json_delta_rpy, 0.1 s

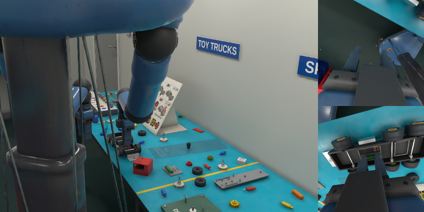R 571 48 40, 0 0 -100, 78 62 0, 22. L 486 215 92, 0 0 -100, -60 -80 0, 52. Base. Camera -741 -431 668, 92 23 -31, 24 -97 1

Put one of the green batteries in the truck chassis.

{"right": {"position": {"x": -0.2, "y": 0.4, "z": 5.9}}}
